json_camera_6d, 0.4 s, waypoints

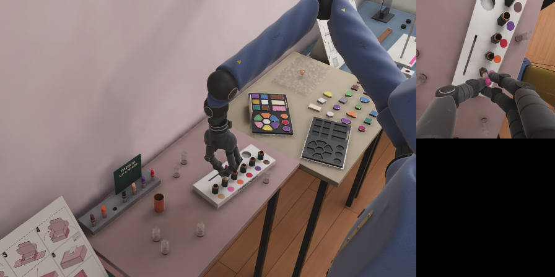R 54 107 1556, 11 78 61, 88 21 -43, 0, tips 0 -11 175, 15 14 179, -15 0 173. Camera 1211, 4 -75 -66
{"arm": {"position": [0.054, 0.107, 1.556], "rotation": [0.462, -0.588, 0.664, 0.880, 0.208, -0.428], "gripper": 0.000, "thumb": [0.000, -0.011, 0.175], "index": [0.015, 0.014, 0.179], "middle": [-0.015, 0.000, 0.173]}}

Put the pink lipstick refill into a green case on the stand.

{"arm": {"position": [0.054, 0.112, 1.560], "rotation": [0.462, -0.588, 0.664, 0.880, 0.208, -0.428], "gripper": 0.000, "thumb": [0.000, 0.009, 0.165], "index": [0.015, -0.012, 0.166], "middle": [-0.015, -0.007, 0.169]}}
